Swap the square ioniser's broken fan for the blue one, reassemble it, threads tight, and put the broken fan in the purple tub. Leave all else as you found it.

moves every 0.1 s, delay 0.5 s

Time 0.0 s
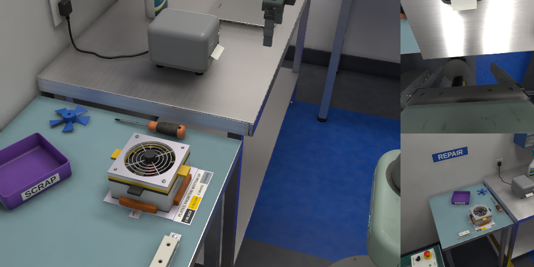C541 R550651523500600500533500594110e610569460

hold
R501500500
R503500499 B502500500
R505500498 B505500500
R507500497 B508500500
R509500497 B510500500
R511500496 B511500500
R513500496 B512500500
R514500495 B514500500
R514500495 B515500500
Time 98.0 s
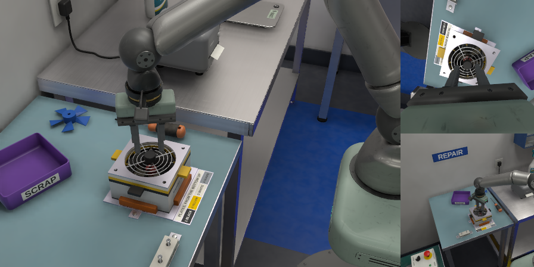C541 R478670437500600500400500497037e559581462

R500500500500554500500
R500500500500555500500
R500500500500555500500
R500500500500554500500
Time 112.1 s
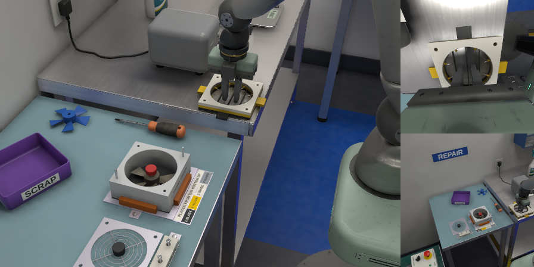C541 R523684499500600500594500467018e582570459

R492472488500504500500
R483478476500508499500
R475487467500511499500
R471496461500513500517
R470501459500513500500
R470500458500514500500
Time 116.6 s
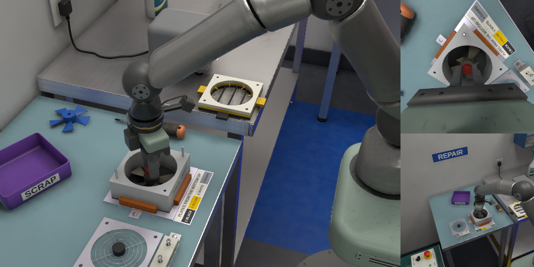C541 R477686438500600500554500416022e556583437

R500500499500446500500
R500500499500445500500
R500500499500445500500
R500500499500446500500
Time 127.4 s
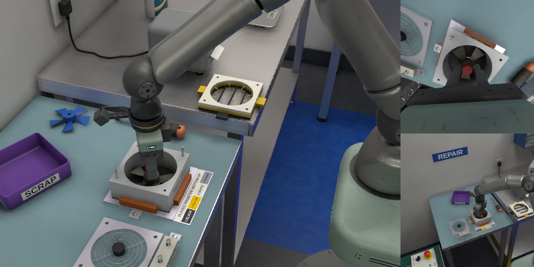C541 R477686438500600500491500600035e554584457

R500500500500554500500
R500500500500554500500
R500500500500554500500e501500491
R500500499500554500500
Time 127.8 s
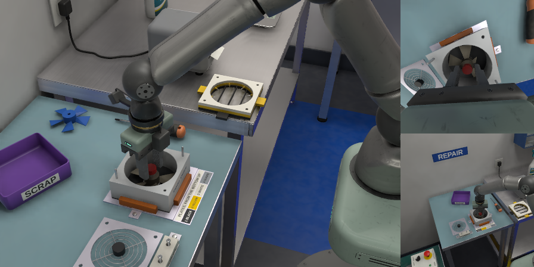C541 R477686437500600500575500566035e555583449

R500500500500555500500
R500500500500555500500
R500500500500551500500
R500500500500532500500
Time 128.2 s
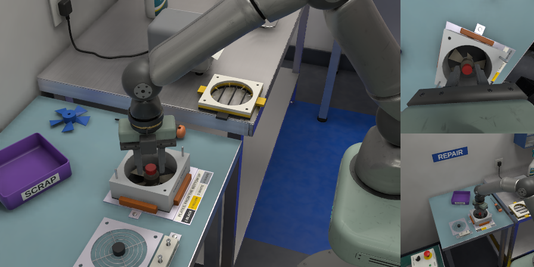C541 R477686438500600500600500500035e556583444

R500500500501508500465
R500500500501479500500
R500500499500456500500
R500500500499447500500
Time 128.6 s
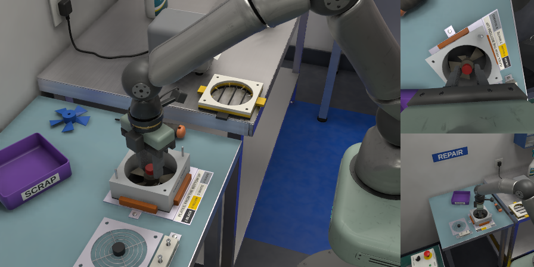C541 R477686438500600500567500426035e556583439

R500500500500446500500
R500500500500445500500
R500500500499445500500
R500500500499446500500
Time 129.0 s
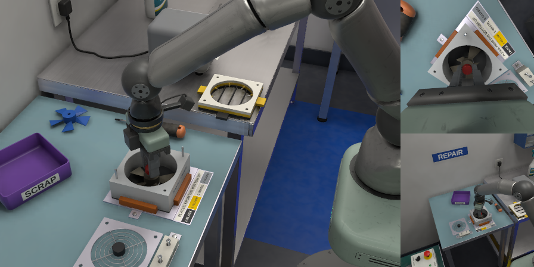C541 R477686437500600500556500417022e556583438

R500500500500446500500
R500500500500446500500
R500500500499445500500
R500500500500445500500e498502517
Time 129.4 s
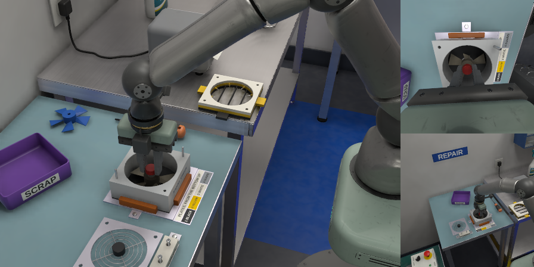C541 R477686437500600500600500495022e556582445

R500500500500445500500
R500500500500446499500
R500500499500446500500
R500500500500446500500
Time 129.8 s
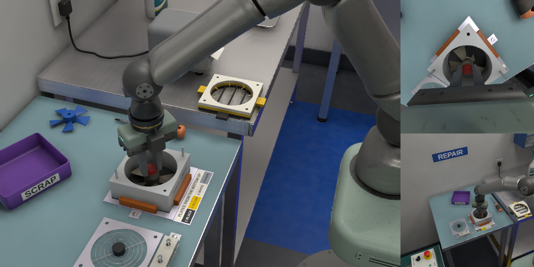C541 R477686437500600500571500570022e555583451

R500500500500446499500
R500500500500446500500
R500500500500445500500
R500500500500445500500
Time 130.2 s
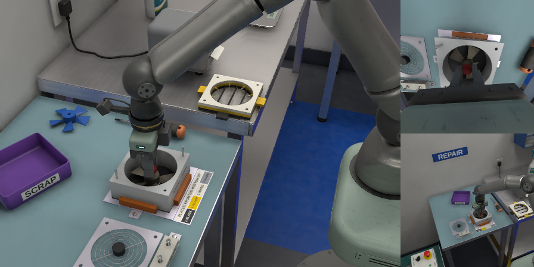C541 R477686438500600500506500600022e555584456

R500500500500446500500e496507519
R500500500500446500500
R500500500500446500500
R500500499500445500500
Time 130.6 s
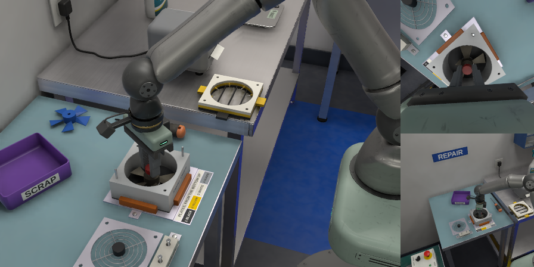C541 R477686438500600500423500564022e553586464

R500500499500445500500
R500500499500446500500
R500500500500446500500
R500500500500445500500
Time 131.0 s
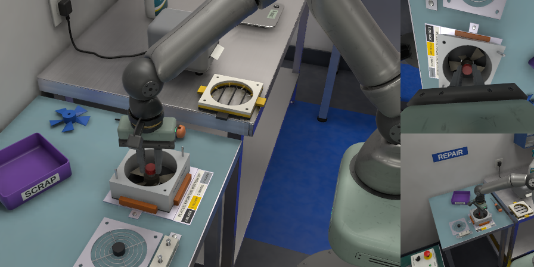C541 R477686438500600500401500486022e552589472

R500500500501449500500e495514517
R500500499501469500500
R500500500500490500500
hold
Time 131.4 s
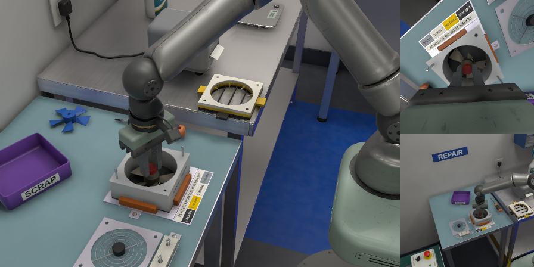C541 R477686438500600500444500417022e550593479

hold
R500500499500523500513
R500500499501546500500
R500500500501554500500
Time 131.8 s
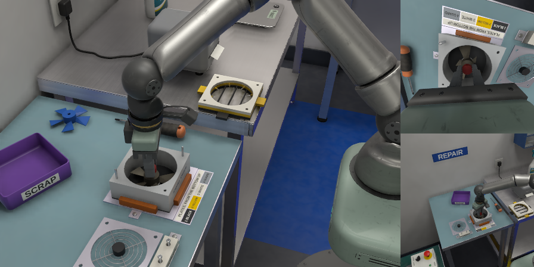C541 R477686438500600500498500400022e549597484

R500500501500554500500
R500500501500554500500
R500500500500554500500
R500500500500554500500
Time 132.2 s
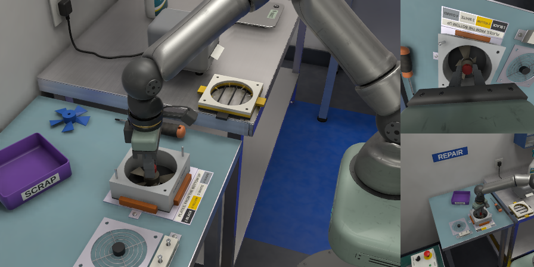C541 R477686437500600499486499401035e549596483

R500500500500554500500
R500500500501554500500
R500500500500554500500
R500500499500554500500e502495488
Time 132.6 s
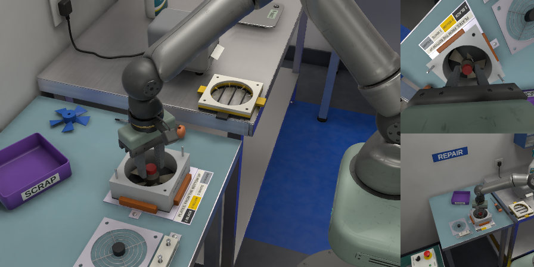C541 R477686437500600500417500444035e551590475

R500499500500554500500
R500500500500554500500
R500500500500554500500
R500500500500554500500
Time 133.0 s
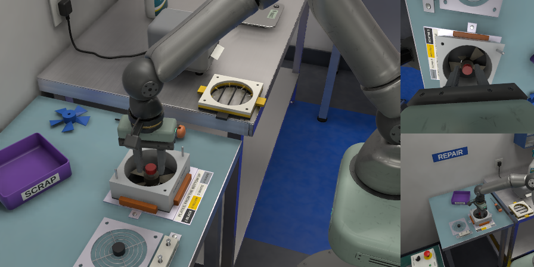C541 R477686437500600500406500533035e553586465

R500500500500554500500
R500500500500555500500
R500500500500554500500
R500500500500554500500
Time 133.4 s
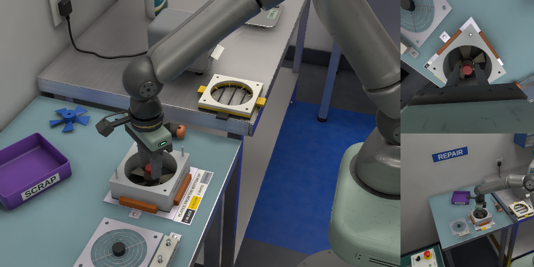C541 R477686437500600500451500587035e554584461

R500500500500554500500
R500500500500555500500
R500500500500555500500
R500500500500554500500
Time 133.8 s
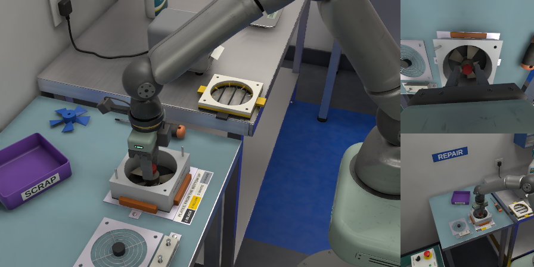C541 R477686437500600500542500591035e555583452

R500500500500553500500
R500500500500554500500
R500500500500554500500e502500490
R500500500500554500500
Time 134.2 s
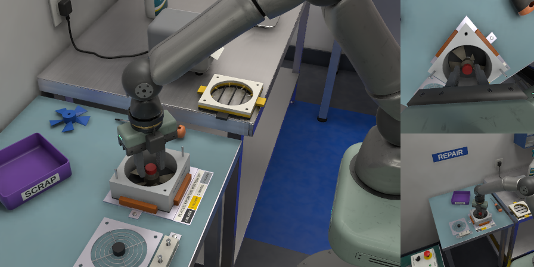C541 R477686437500600500592500540035e555583447

R500500500500551500500
R500500499500532500500
R501500500501508500465
R500500501501480500500
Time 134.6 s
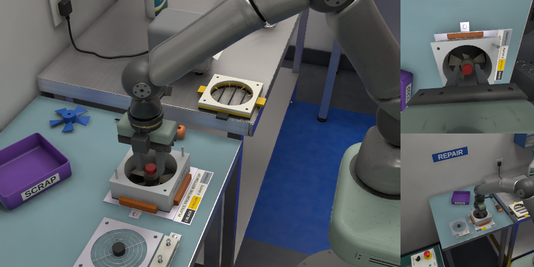C541 R477686437500600500587500450035e556583441

R500500500500457500500
R500500500500447500500
R500500500500445500500
R500500500499445500500
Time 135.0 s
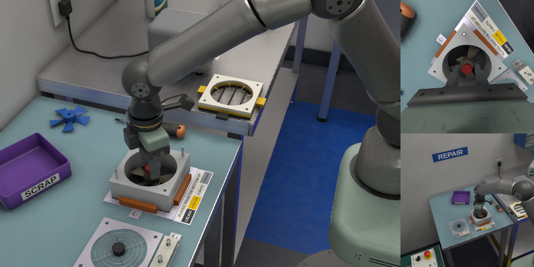C541 R477686437500600500544500410035e556583437

R500500500500446500500
R500500500500445500500
R500500499500445500500
R500500499500446500500
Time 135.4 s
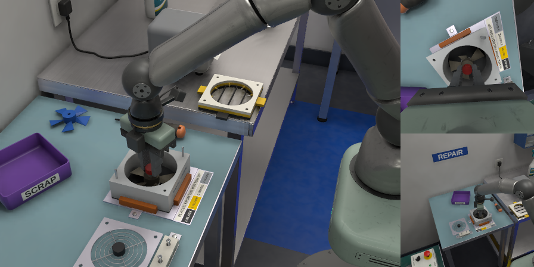C541 R477686438500600501584500445022e556583441

R500500500500446500500e498502517
R500500500500445499500
R500500500500446499500
R501500499500446500500
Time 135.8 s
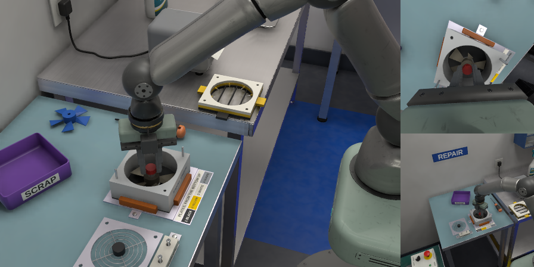C541 R477686438500600500597500526022e556582446

R500500500500445500500
R500500500500446499500
R500500500500446500500
R500500500500445500500
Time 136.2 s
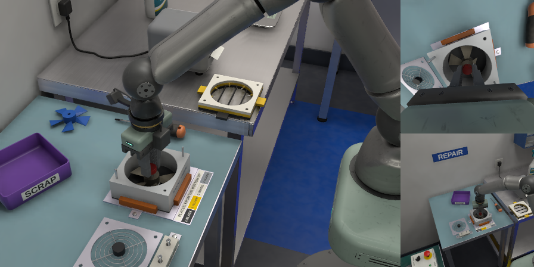C541 R477686438500600500546500589022e555583453

R500500500501445500500
R500500500501446500500
R500500500500446500500e497506518
R500500500500445500500
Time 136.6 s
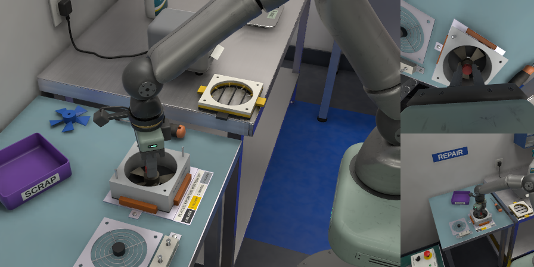C541 R477686437500600500456500590022e554585461

R500500500500445500500
R500500500500446501500
R500500500500446500500
R500500500500445500500
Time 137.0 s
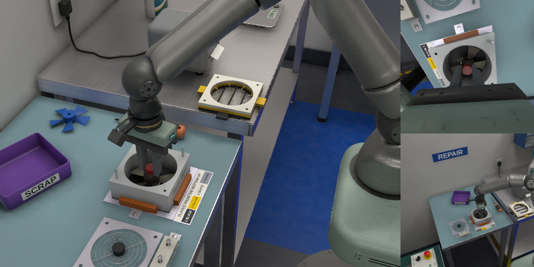C541 R477686437500600500407500537022e553586466

R500500500500446500500e496512520
R500500500500446500500
R500500500500449500500
R500499499500469500500
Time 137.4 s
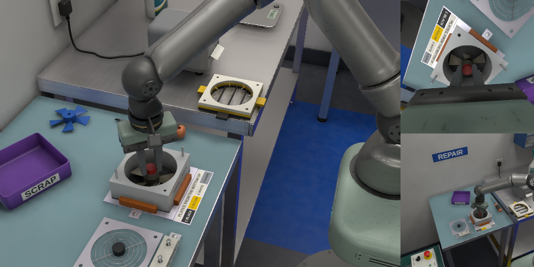C541 R477686437500600500410500456022e552589473

R500498499499490500500
hold
R500498499500500500500
hold
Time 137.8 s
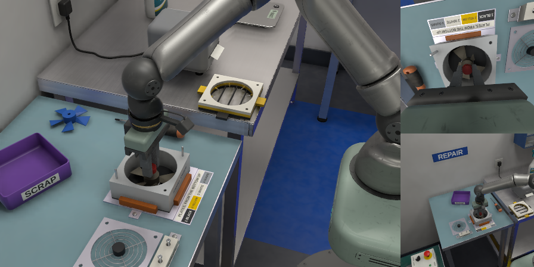C541 R477686438500600500472500404022e550595481

R500498500
R500498500500500500513
R500499500
R500502500500504500500
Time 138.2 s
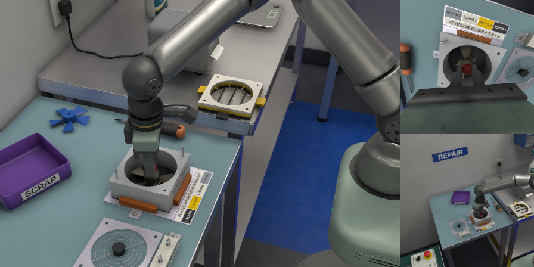C541 R477685438500600500500500400022e549596484

R500503500500523500500
R500501500500543500500
R500500500500553501500
R500500501500555500500
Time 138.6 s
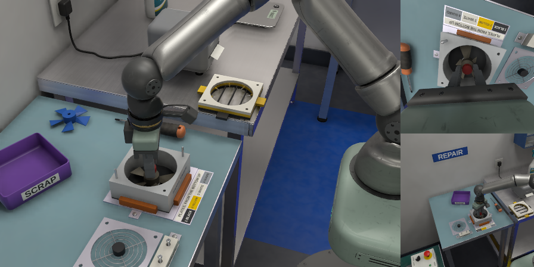C541 R477685437500600500500500400035e549596484

R500500500500554500500
R500500500500554500500
R501500500500554500500
R500500500500554500500e503493486
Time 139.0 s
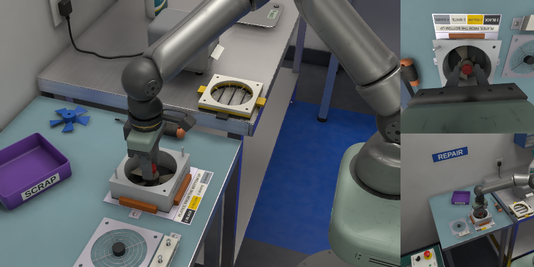C541 R477686437500600500457500410035e550592478

R500500500500554500500
R500499500500554500500
R500500500500554500500
R500500500500555500500
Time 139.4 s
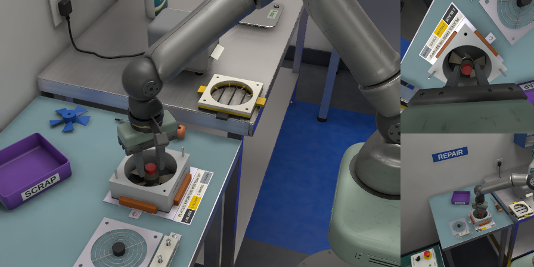C541 R477686437500600500408500462035e552589472

R500500500500555500500
R500500500500554500500
R500500500500554500500
R500500500500554500500
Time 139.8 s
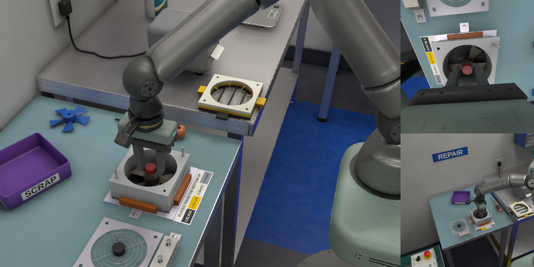C541 R477686437500600500409500542035e553586465

R500500500500554500500
R500500500500554500500
R500500500500554500500
R500500500500554500500e501499491
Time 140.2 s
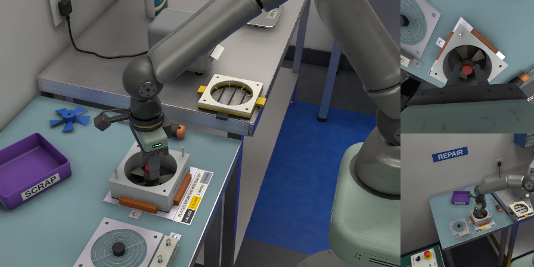C541 R477686437500600500471500596035e554584458

R500500500500554500500
R500500500500554500500
R500500499500554500500
R500500500500554500500
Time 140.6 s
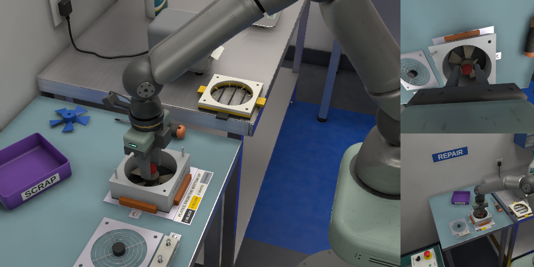C541 R477686437500600500551500586035e555583452

R500500500500554500500
R500500500500554500500
R500500500500554500500
R500500500500551500500
